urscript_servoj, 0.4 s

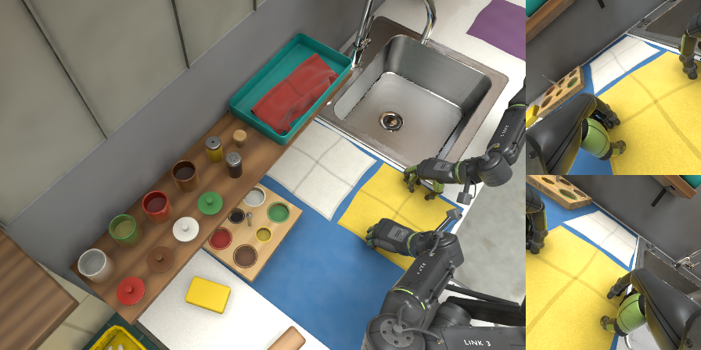R joints 67 41 -93 133 26 -85 96, 389 -87 15, 2 10 -99, 100 0 2, 38, tips 15 15 124, 21 60 125, 4 76 125, -13 55 122, -28 58 109. L joints 92 39 -120 133 30 -73 112, 393 99 16, 2 -10 -100, -100 2 -2, 28, tips 14 -15 125, 21 -57 126, 4 -59 125, -12 -57 122, -27 -60 109. Torso joints 476. Base. Camera 428 584 1038, 29 -38 -88, -79 -61 0
servoj([1.1761, 0.7232, -1.6293, 2.3132, 0.4617, -1.4879, 1.6836]) # right
rq_move(154) # right
set_thumb([0.015, 0.015, 0.124]) # right
set_index([0.021, 0.060, 0.125]) # right
set_middle([0.004, 0.076, 0.125]) # right
set_ring([-0.013, 0.055, 0.122]) # right
set_little([-0.028, 0.058, 0.109]) # right
servoj([1.6090, 0.6729, -2.0933, 2.3161, 0.5247, -1.2717, 1.9630]) # left
rq_move(182) # left
set_thumb([0.014, -0.015, 0.125]) # left
set_index([0.021, -0.057, 0.126]) # left
set_middle([0.004, -0.059, 0.125]) # left
set_ring([-0.012, -0.057, 0.122]) # left
set_little([-0.027, -0.060, 0.109]) # left
set_torso([0.476])
set_base([0.000, 0.000, 0.0000])

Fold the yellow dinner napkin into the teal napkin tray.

servoj([1.1690, 0.7229, -1.6370, 2.3116, 0.4446, -1.4875, 1.6881]) # right
rq_move(166) # right
set_index([0.021, 0.052, 0.125]) # right
set_ring([-0.013, 0.047, 0.122]) # right
set_little([-0.028, 0.051, 0.109]) # right
servoj([1.5996, 0.6709, -2.0986, 2.3148, 0.5048, -1.2772, 1.9710]) # left
rq_move(211) # left
set_thumb([0.015, -0.018, 0.125]) # left
set_index([0.021, -0.047, 0.125]) # left
set_middle([0.004, -0.051, 0.126]) # left
set_ring([-0.012, -0.047, 0.122]) # left
set_little([-0.027, -0.052, 0.109]) # left
set_base([0.000, 0.000, 0.0001])
